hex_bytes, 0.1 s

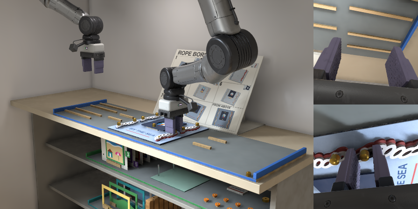R 57 379 1281, 0 100 0, -71 0 -70, 22. L -257 217 1573, 0 100 0, -70 0 71, 67. Base. Camera 415, 0 22 97, 100 0 0

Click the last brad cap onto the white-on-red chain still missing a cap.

8668207B7800800800C3C80080080080080080049D800800800
